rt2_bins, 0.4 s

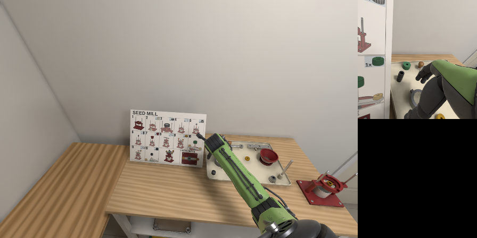R 505 -453 950, 18 3 -98, 23 -97 1, 78, tips 15 0 124, 23 93 126, 6 94 125, -10 40 66. Base. Camera 128 -40 1581, 71 -36 -61, -46 -89 0

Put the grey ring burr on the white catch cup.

0 116 104 125 124 160 125 80 129 137 128 128 124 128 128 123 128 128 128 126 128 128 128
